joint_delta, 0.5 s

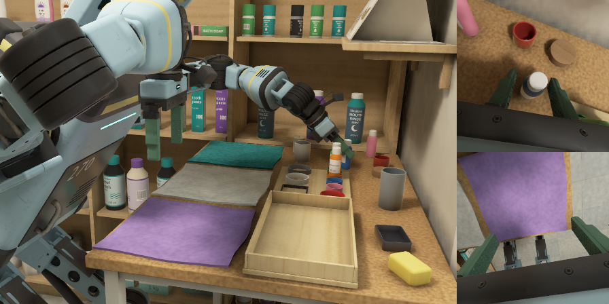R joints 152 39 -81 129 123 -96 93, 340 -134 181, 0 0 -100, 0 -100 0, 110. L joints 139 60 -110 96 -122 50 59, 689 396 51, 71 8 -70, 13 -99 2, 48. Torso joints 273. Base. Camera 620 -892 397, -20 94 -27, 98 22 2

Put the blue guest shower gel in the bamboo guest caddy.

L500500501501499501501491
